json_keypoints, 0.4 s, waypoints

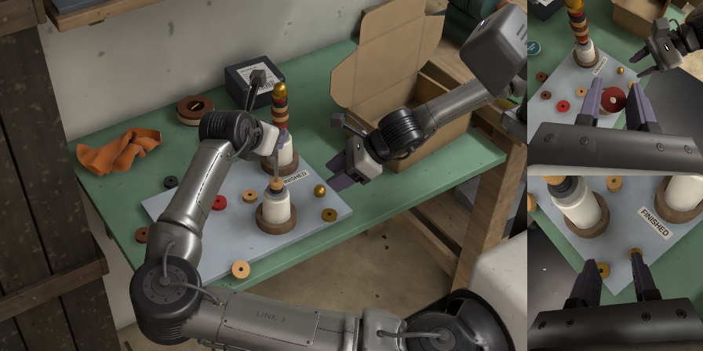R 573 5 902, 39 59 -71, 83 -56 0, 40. L 593 151 1067, 34 -71 -62, -90 -43 0, 32. Base. Camera -318 708 1989, 62 -37 -69, -52 -85 -1
{"right": {"points": [525.9, -64.9, 987.4, 547.8, 22.0, 902.1, 597.6, -11.3, 902.1]}, "left": {"points": [552.7, 236.6, 1140.6, 569.8, 140.3, 1066.5, 616.6, 162.2, 1066.7]}, "base": [0.0, 0.0, 0.000]}

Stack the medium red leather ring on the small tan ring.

{"right": {"points": [525.7, -64.7, 987.3, 547.7, 22.2, 902.1, 597.4, -11.1, 902.0]}, "left": {"points": [558.5, 222.6, 1134.5, 590.0, 133.0, 1060.5, 608.1, 141.5, 1060.6]}, "base": [0.0, -0.1, 0.000]}
